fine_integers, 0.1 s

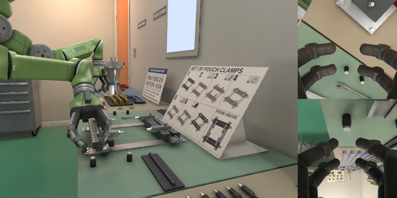R 350 -209 66, 7 -70 -71, 99 10 0, 26, tips 19 -21 146, 18 21 147, -18 21 146, -18 -21 146. L 428 403 109, 0 0 -100, 79 61 0, 32, tips 18 24 131, 18 -24 130, -18 -24 130, -18 24 130. Base. Camera 323 -712 273, 33 93 -18, 94 -33 1
35034,-20864,6613,16603,18320,-6808,2563,1876,-2080,14633,1842,2083,14659,-1842,2077,14637,-1842,-2094,14618,42786,40266,10890,13925,28147,23,3189,1828,2422,13066,1842,-2367,13041,-1842,-2417,13045,-1842,2417,13014,0,0,0

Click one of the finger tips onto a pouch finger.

35038,-20851,4688,16595,18321,-6822,2616,1875,-2103,14638,1842,2118,14668,-1842,2112,14646,-1842,-2129,14628,42781,40264,10899,13925,28144,19,3238,1830,2407,13064,1842,-2376,13033,-1842,-2343,13069,-1842,2426,13006,-5,-1,0
